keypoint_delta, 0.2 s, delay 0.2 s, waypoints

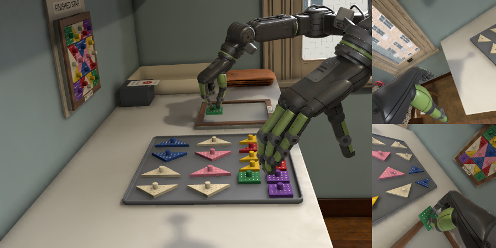R 54 384 1247, 1 100 0, -95 0 -31, 1, tips 15 35 125, 16 57 126, 6 44 65, -10 41 59, -22 41 53. L 149 252 551, 0 100 0, 99 0 11, 96, tips 15 12 123, 21 -106 124, 4 -106 125, -13 -107 122, -28 -104 102. Base. Camera 1223, -3 33 94, 100 8 0

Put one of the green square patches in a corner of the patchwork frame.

R496527537495500501504500504t501508498i502492498m500500500r500500500l501499500 L500501500
